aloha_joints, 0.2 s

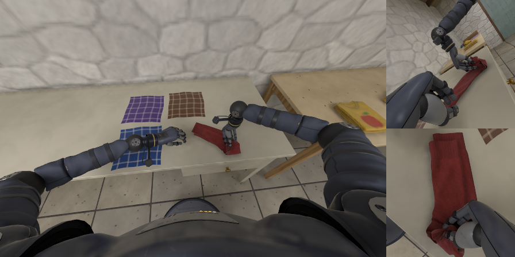R joints 58 47 -81 96 69 -81 38, 431 -228 838, -65 -14 -75, 73 15 -67, 0, tips 12 44 124, 24 55 126, 3 58 126, -12 49 122, -28 51 109. L joints 40 47 -76 105 109 -13 -60, 446 23 878, 17 -50 -85, -29 80 -53, 8, tips 15 -35 124, 21 -58 125, 4 -58 125, -12 -59 122, -28 -61 109. Torso joints 753. Base. Head -5 55. Camera 123 -6 1454, 57 -5 -82, -9 -100 0
[0.703, 0.827, -1.332, 1.837, 1.895, -0.231, -1.051, 0.08, 0.015, -0.035, 0.124, 0.021, -0.058, 0.125, 0.004, -0.058, 0.125, -0.012, -0.059, 0.122, -0.028, -0.061, 0.109, 1.011, 0.812, -1.418, 1.672, 1.209, -1.421, 0.659, 0.00, 0.012, 0.044, 0.124, 0.024, 0.055, 0.126, 0.003, 0.058, 0.126, -0.012, 0.049, 0.122, -0.028, 0.051, 0.109, 0.753, 0.000, 0.000, 0.000, -0.087, 0.959]

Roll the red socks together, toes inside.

[0.702, 0.827, -1.330, 1.836, 1.896, -0.232, -1.052, 0.08, 0.015, -0.035, 0.124, 0.021, -0.058, 0.125, 0.004, -0.058, 0.125, -0.012, -0.059, 0.122, -0.028, -0.061, 0.109, 0.974, 0.890, -1.407, 1.804, 1.084, -1.308, 0.735, 0.00, 0.017, 0.060, 0.116, 0.021, 0.045, 0.121, 0.005, 0.050, 0.123, -0.012, 0.053, 0.122, -0.028, 0.054, 0.109, 0.753, 0.000, 0.000, 0.000, -0.087, 0.959]
